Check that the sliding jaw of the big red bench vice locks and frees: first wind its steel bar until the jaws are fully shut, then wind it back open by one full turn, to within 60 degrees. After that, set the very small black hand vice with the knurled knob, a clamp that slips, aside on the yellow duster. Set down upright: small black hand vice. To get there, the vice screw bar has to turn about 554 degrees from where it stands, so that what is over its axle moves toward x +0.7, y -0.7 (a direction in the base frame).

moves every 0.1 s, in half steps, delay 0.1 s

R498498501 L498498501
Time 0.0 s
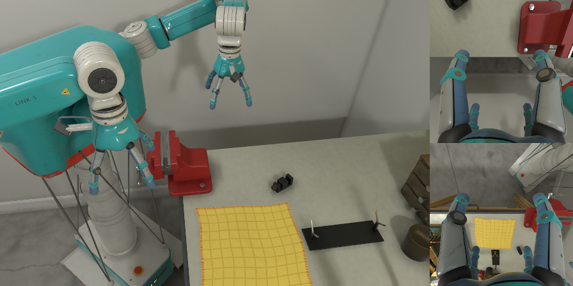C542 R452616361500600500561500579126t500427623i572500623m500572623r428500623e385576339 L508632448500600500439500421126t500573623i573500623m500427623r427500623e510590519

R498492501e504506495 L498492501
R498480501e510512489 L498480501e505502497
R497466502e513508487 L498466501e508498495
R498456501e515500490 L498456501e507488493
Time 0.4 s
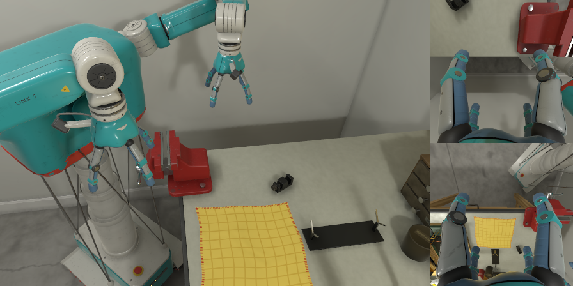C542 R452613361500600500561500579126t500427623i572500623m500572623r428500623e386577338 L508629448500600500439500421126t500573623i573500623m500427623r427500623e511590519

R499448503e516492495 L498446501e505480492
R498452504e514488496 L498452501e504478495
R498454501e509482496 L498456501e504474495
R498458501e508478497 L498458501e502472496
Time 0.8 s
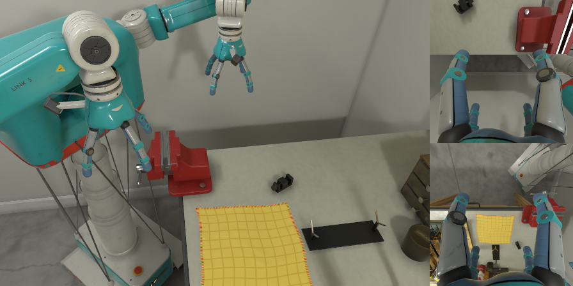C542 R452604361500600500561500579126t500427623i572500623m500572623r428500623e389576337 L508620448500600500439500421126t500573623i573500623m500427623r427500623e512586518

R498460501e508478497 L498458501e503472498
R498456501e509478499 L498456501e502470496
R498454501e509478499 L498456501e502472496
R498458501e509480499 L498456501e502474496
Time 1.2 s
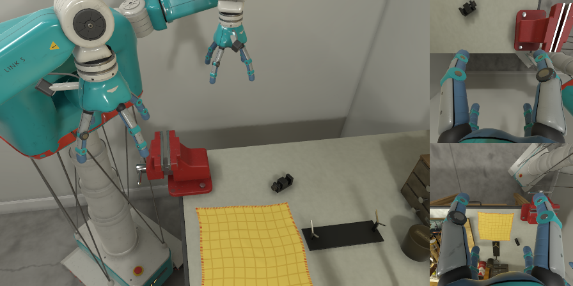C542 R452594361500600500561500579126t500427623i572500623m500572623r428500623e391571336 L508610448500600500439500421126t500573623i573500623m500427623r427500623e512580517

R498460501e509482499 L498460501e502476496
R498470501e506482498 L498470501e503480498
R499484503e502486496 L498484501e503494498
hold
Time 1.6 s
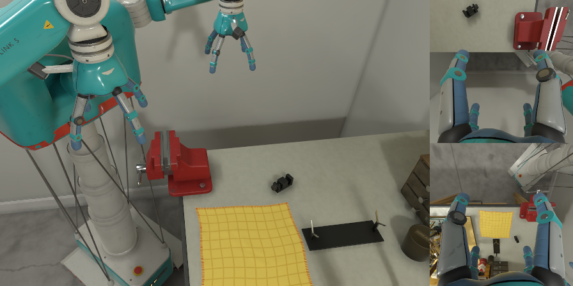C542 R452587361500600500561500579126t500427623i572500623m500572623r428500623e393567336 L508603448500600500439500421126t500573623i573500623m500427623r427500623e513574516

R498498501
hold
hold
hold
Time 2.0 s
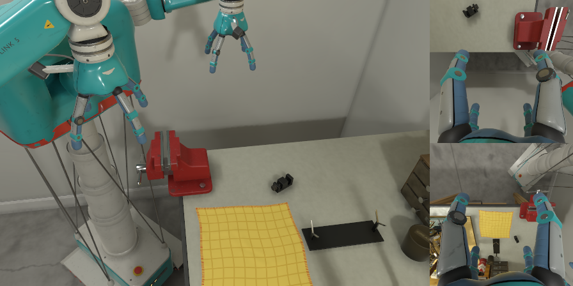C542 R452588361500600500561500579126t500427623i572500623m500572623r428500623e393566336 L508603448500600500439500421126t500573623i573500623m500427623r427500623e513575516

Rt500496498i504500498m500504498r496500498
Rt500485492i515500492m500515492r485500492
R498496501t500475483i526500483m500526483r474500483
Rt500473479i528500478m500528478r472500478
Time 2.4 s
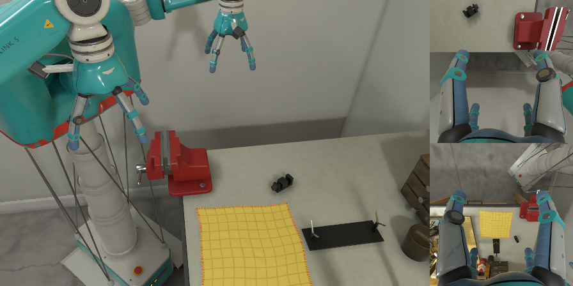C542 R452587361500600500561500579126t500423621i576500621m500576621r424500621e393566336 L508603448500600500439500421126t500573623i573500623m500427623r427500623e513575516

Rt500481483i520500482m500520482r480500482
hold
hold
Ri504500495m500504495r496500495
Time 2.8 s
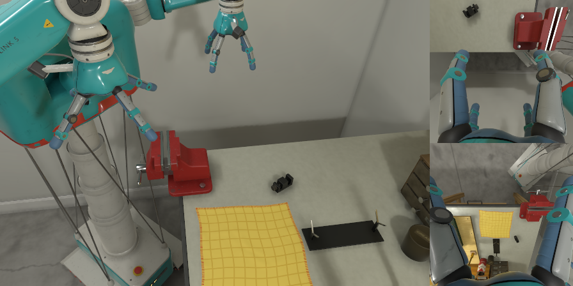C542 R452587361500600500561500579126t500396601i602500603m500602603r398500603e393566336 L508603448500600500439500421126t500573623i573500623m500427623r427500623e513575516

Rt500501501i499500501r501500501
Rt500516514i492500508r508500508
Rt500525520i488500511r512500511
Rt500519515i488500511r512500511
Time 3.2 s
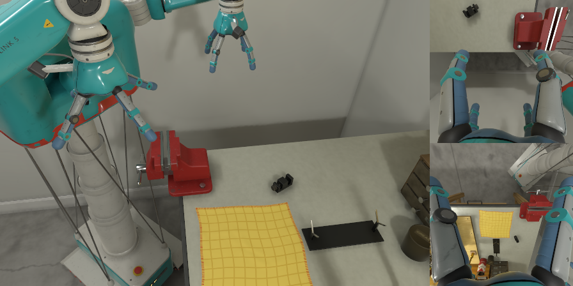C542 R452587361500600500561500579126t500405610i598500607m500602602r402500607e393566336 L508603448500600500439500421126t500573623i573500623m500427623r427500623e513574516

Ri488500509r512500509
hold
Rt500498498i492500505r508500505
Rt500501499i493500504r507500504
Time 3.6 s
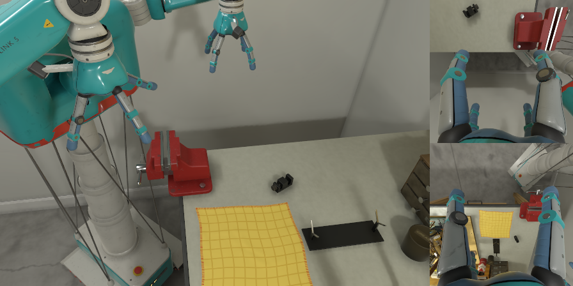C542 R452587361500600500561500579126t500419620i584500618m500603602r416500618e393566336 L508603448500600500439500421126t500573623i573500623m500427623r427500623e513574516

Ri493500503r507500503
Rr505500503
Rt500502501i495500502r505500502
Rt500502501i496500502r505500502
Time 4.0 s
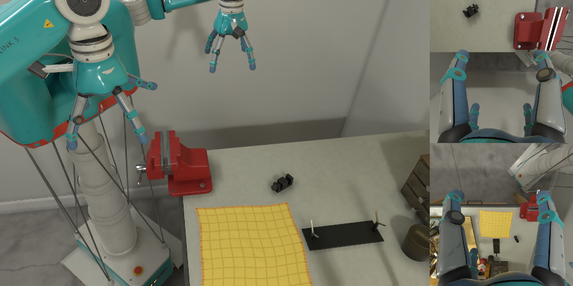C542 R452587361500600500561500579126t500421619i576500622m500603602r423500622e393566336 L508603448500600500439500421126t500573623i573500623m500427623r427500623e513574516

Rt500502501r502500500
Rr502500500
Rt500501500
R497496502t500501500
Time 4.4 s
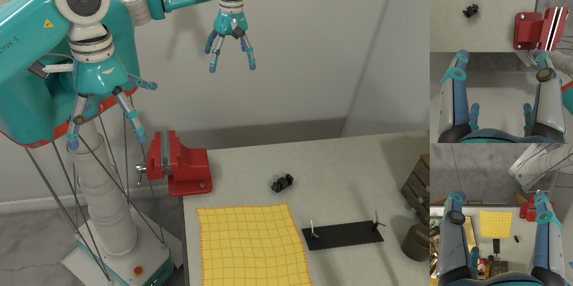C542 R452587361500600500561500579126t500423620i573500623m500603602r427500623e393566336 L508603448500600500439500421126t500573623i573500623m500427623r427500623e513574516

R497494502t500502501
R497494502t500502501
Rt500502501
hold
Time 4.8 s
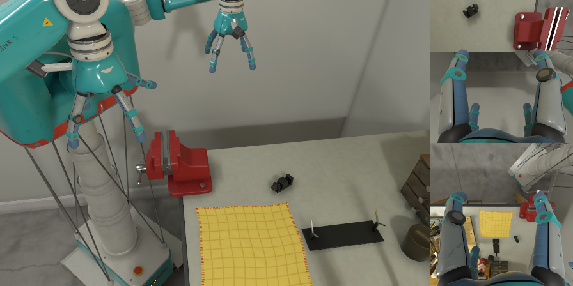C542 R452587361500600500561500579126t500425621i573500623m500603602r428500623e393566336 L508603448500600500439500421126t500573623i573500623m500427623r427500623e513574516

hold
R490508511508506502500t500501500e488500493
R482522524517510504500e478496488
R474532534523514506500t500501500e472506483
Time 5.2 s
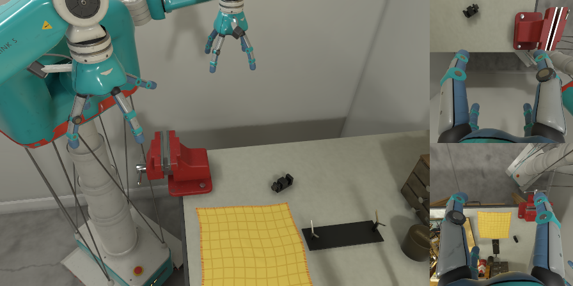C542 R451588363499600504564498577126t500426622i573500623m500603601r428500623e392566335 L508603448500600500439500421126t500573623i573500623m500427623r427500623e513574516

R471538540528518506500t500502500e474522479
R469542544530520506500
R469542544533520507500t500502500 L498498501
R468540542533520507500t500503500
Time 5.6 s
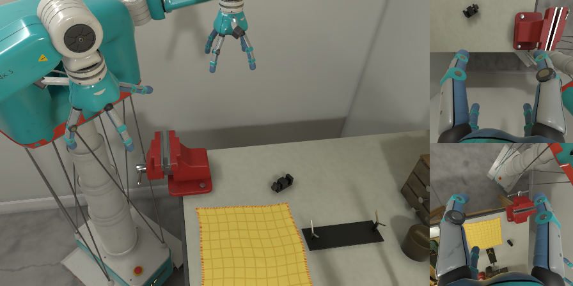C542 R445597372496597525573486566126t500428622i573500623m500603601r428500623e386570331 L508603448500600500439500421126t500573623i573500623m500427623r427500623e513574516

R469540544532520508500t500503501
R470542546532520508500t500503501
R470542546530520506500t500503501
R470542546530520506500
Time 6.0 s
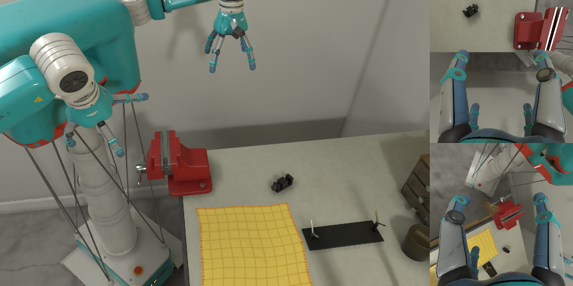C542 R439606380496589545582478552126t500431622i573500623m500603601r428500623e380580326 L508603448500600500439500421126t500573623i573500623m500427623r427500623e513575516

R468542547533518507500
R470542546533518507500t500502500
R470542546530520506500
R470542546530520506500t500502500e458546494
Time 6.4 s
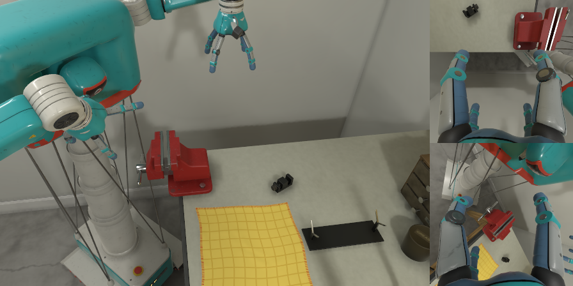C542 R432616392500574567591472531126t500434623i573500623m500603601r428500623e372591323 L508603448500600500439500421126t500573623i573500623m500427623r427500623e513575516

R471542547530520506500t500502500
R473544546532520508500t500503500
R473544546532520508500
R473544546530520506500
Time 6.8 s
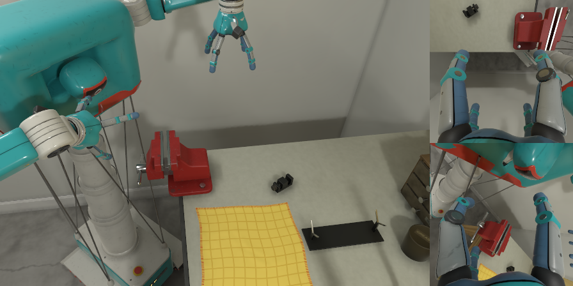C542 R426626402508557581596473510126t500437623i573500623m500603601r428500623e362602322 L508603448500600500439500421126t500573623i573500623m500427623r427500623e513575516

R474544548530520506500
R474546548530520506500
R476546547530518506500
R477548549532518505500
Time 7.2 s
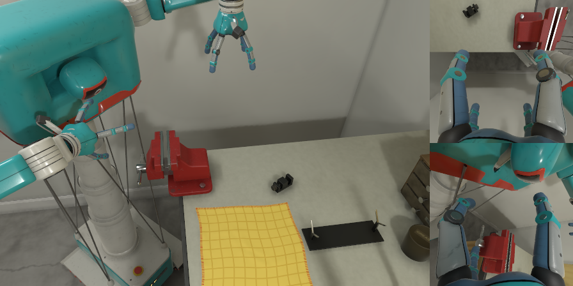C542 R421636413518538591597478490126t500438623i573500623m500604601r428500623e353616324 L508603448500600500439500421126t500573623i573500623m500427623r427500623e513575516

R478550547530520506500
R480550546530520506500
R483552544530520506500
R488554541529520508500e452572558
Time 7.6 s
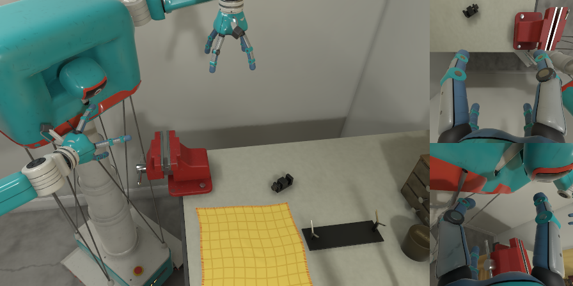C542 R417646423530517594595488472126t500438623i573500623m500604601r428500623e343632331 L508603448500600500439500421126t500573623i573500623m500427623r427500623e513575516

R495552537528518506500e457568562
R502544525522514505500
R504532514515510505500
R503514505508506502500
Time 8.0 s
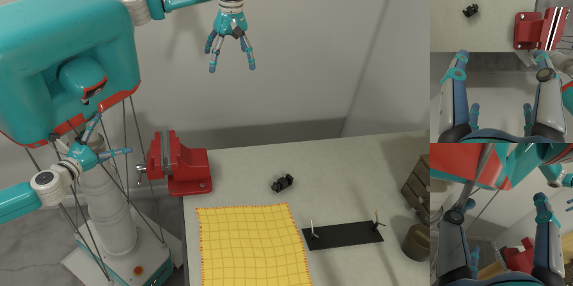C542 R417657429541502591591499459126t500438623i573500623m500604601r428500623e334647344 L508603448500600500439500421126t500573623i573500623m500427623r427500623e513575516

R501504502503502501500
R500498500
hold
hold
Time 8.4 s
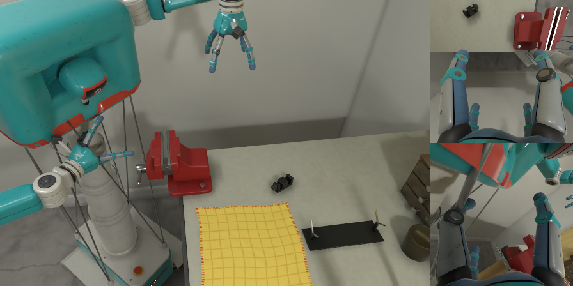C542 R418658429542500591591500458126t500438623i573500623m500604600r428500623e332649347 L508603448500600500439500421126t500573623i573500623m500427623r427500623e513575516

hold
Rt500508501
Rt500524503
Rt500524503
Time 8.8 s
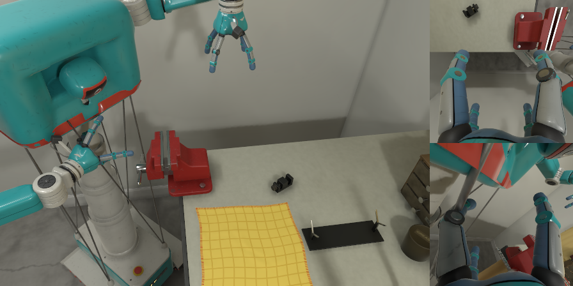C542 R417658429542500591591500458126t500442623i573500623m500604600r428500623e332649347 L508603448500600500439500421126t500573623i573500623m500427623r427500623e513575516

Rt500524500
Rt500522498
Rt500521497
Rt500518497
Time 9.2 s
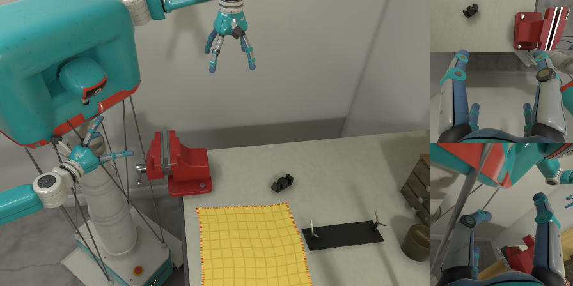C542 R417658429542500591591500458118t500472624i573500623m500604600r428500623e332649347 L508603448500600500439500421126t500573623i573500623m500427623r427500623e513575516

Rt500517497
Rt500515497
Rt500513497
Rt500507498
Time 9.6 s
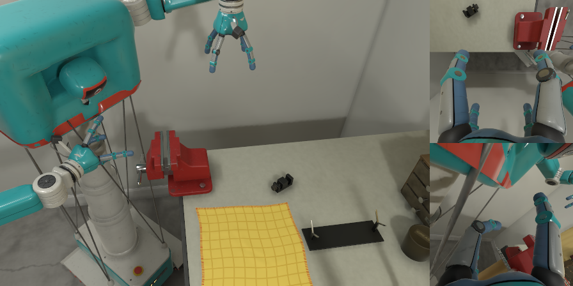C542 R418658429542500591591500458098t500493621i573500623m500604600r428500623e332649347 L508603448500600500439500421126t500573623i573500623m500427623r427500623e513575516

hold
R502498499
R518502488504506502500t500500501
R535508477508510505500t500499501
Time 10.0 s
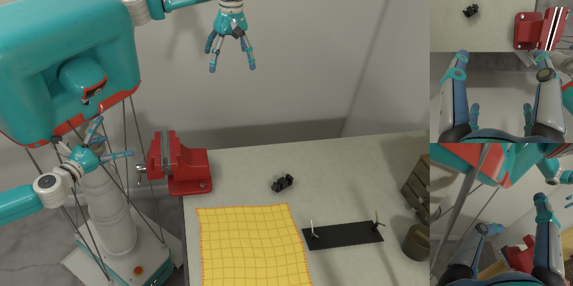C542 R418658429542500591591500458093t500498619i573500623m500604600r428500623e332649347 L508603448500600500439500421126t500573623i573500623m500427623r427500623e513575516

R539518468519510504500t500499501
R533526462529508500500t500499501
R520534465529506498500
R509540473525502498500
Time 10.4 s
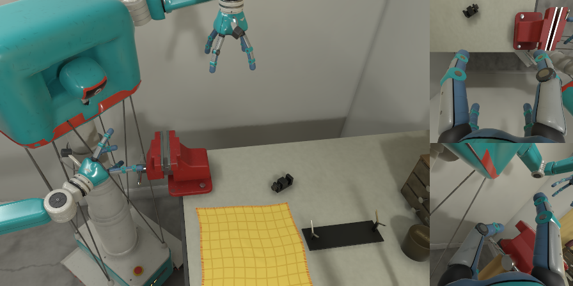C542 R426663421549486586587509452094t500497621i573500623m500604600r428500623e332655354 L508603448500600500439500421126t500573623i573500623m500427623r427500623e513575516

R503554486516500502500
R501568502505502508500
R499572524500502519500e508512519
R497562547499498524500e509508513
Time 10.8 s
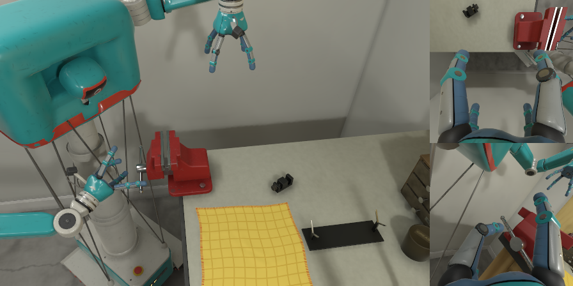C542 R427674419550480584586515452094t500497621i573500623m500604601r428500623e333661363 L508603448500600500439500421126t500573623i573500623m500427623r427500623e513575516

R493542562500492529500e514504503
R487520571499484532500
R483498566500474526500
R478480555503466519500
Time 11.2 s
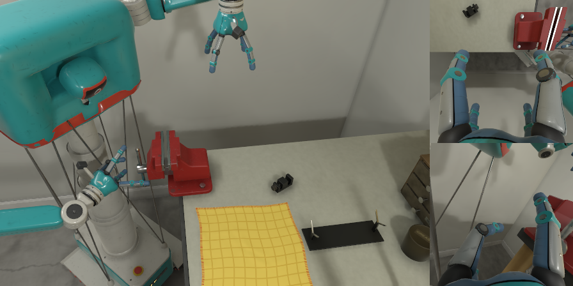C542 R426682429549489587585528455095t500496621i573500623m500604600r428500623e336662364 L508603448500600500439500421126t500573623i573500623m500427623r427500623e513575516

R477470541504462507500
R477466531507460496500
R481464522509464485500
R481464515509470477500
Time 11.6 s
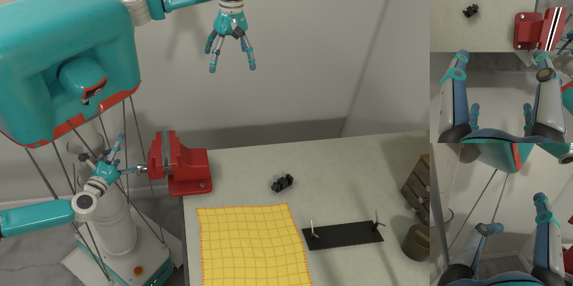C542 R421677438524488596592533481095t500497621i573500623m500604600r428500623e345660359 L508603448500600500439500421126t500573623i573500623m500427623r427500623e513575516

R484464508510478467500
R487466506510486465500
R493466504511498462500e509508513
R498468501509508463500
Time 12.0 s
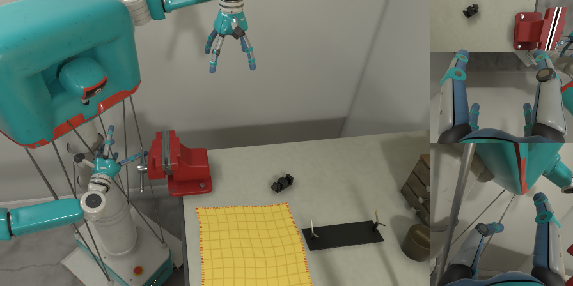C542 R418670439509477597599513494094t500497621i573500623m500604600r428500623e350662361 L508603448500600500439500421126t500573623i573500623m500427623r427500623e513575516

R503468498510518467500
R510468493509526473500
R515466486505532482500
R518466476503534493500
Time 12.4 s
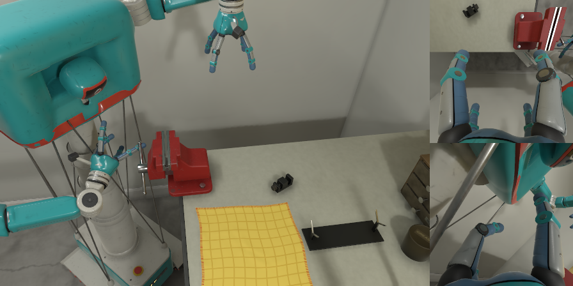C542 R420664438517468593598493480094t500497621i573500623m500603601r428500623e346664365 L508603448500600500439500421126t500573623i573500623m500427623r427500623e513575516

R520470465503536505500
R522480453502534513500
R520496439498526523500
R517516431497516528500
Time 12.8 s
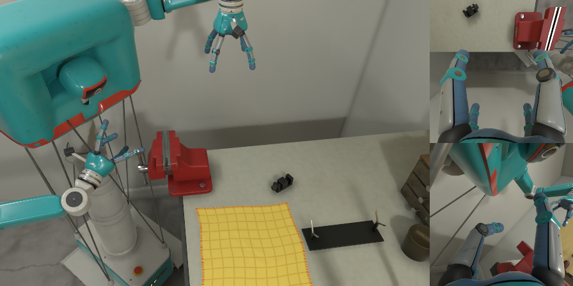C542 R425658432538467587591497459091t500496621i573500623m500601604r428500623e336664367 L508603448500600500439500421126t500573623i573500623m500427623r427500623e513575516

R515542438498508525500e492480469
R511566450498504523500e502490482
R505580478500502522500e507504503
R502584506500502522500e508512519
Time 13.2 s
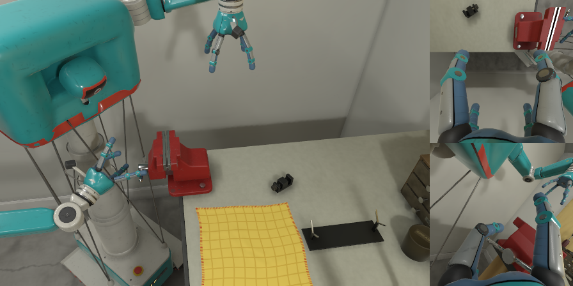C542 R428667419548477585588511453090t500497621i573500623m500600605r428500623e334660361 L508603448500600500439500421126t500573623i573500623m500427623r427500623e513574516

R499574534501500523500e507514522
R496560555500498529500
R490536566500488533500
R484510568502478532500
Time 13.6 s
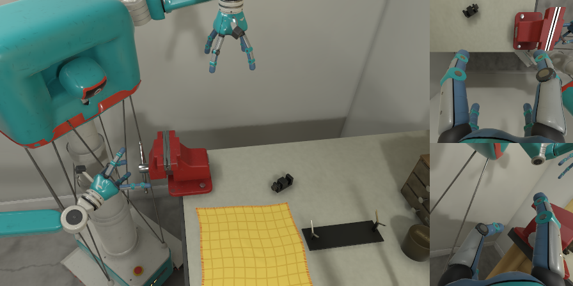C542 R429681426551486585585523452094t500497621i573500623m500604600r428500623e336663364 L508603448500600500439500421126t500573623i573500623m500427623r427500623e513575516

R480492561502468525500
R478478550503462515500
R476470537507460503500
R476468525509462492500
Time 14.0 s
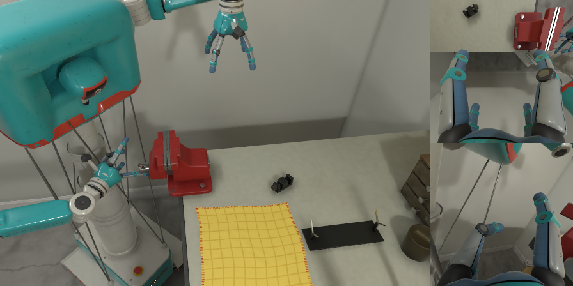C542 R425679437533492594589534471095t500497621i573500623m500604600r428500623e343661359 L508603448500600500439500421126t500573623i573500623m500427623r427500623e513575516

R480468518509468485500
R483470511507474478500e535498499
R487476506507482478500e525500502
R491482504506488480500e516502506
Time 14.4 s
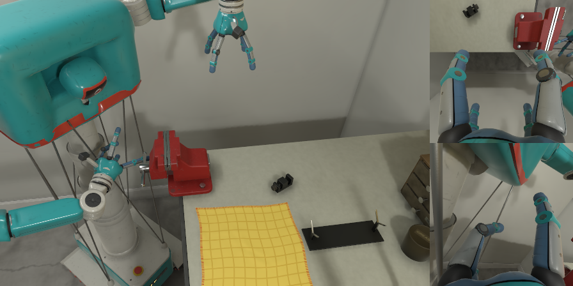C542 R421673439513483598597524492094t500497621i573500623m500604600r428500623e351660358 L508603448500600500439500421126t500573623i573500623m500427623r427500623e513575516

R495486503505494482500e510504508
R495482503505496482500
hold
hold
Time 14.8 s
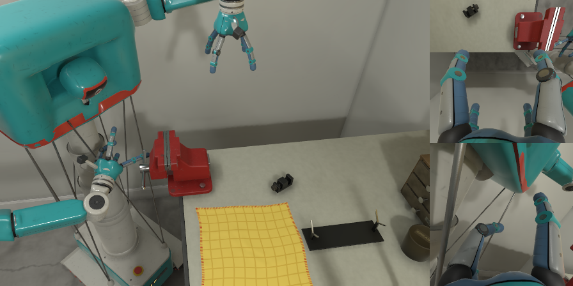C542 R420672439509478597598519496095t500497621i573500623m500605599r428500623e352661360 L509604448499600500439500421126t500573623i573500623m500427623r427500623e513575516

hold
hold
hold
Li504500498r496500498
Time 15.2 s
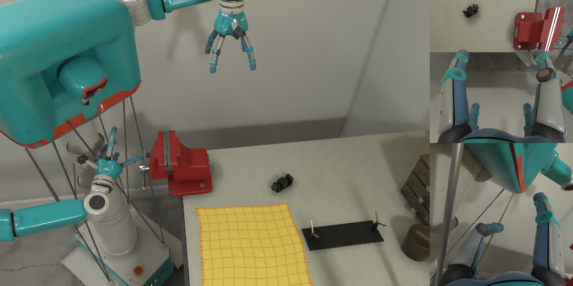C542 R420672439509477597598521496095t500496621i573500623m500605599r428500623e352661360 L509603448500600500439500421126t500573623i573500623m500427623r427500623e513574516

Li511500494r489500494
Li516500491r484500491
Li519500488r481500488
hold
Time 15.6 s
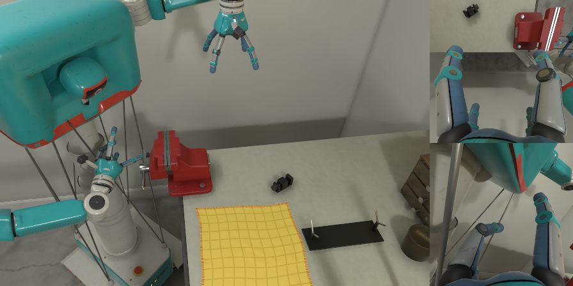C542 R420672439509477597598521496095t500496621i573500623m500605599r428500623e352661360 L508603448500600500439500421126t500573623i584500617m500427623r416500617e513574516

Li509500493r491500493
hold
hold
R500492507492500491500 Lt500496500m500504500
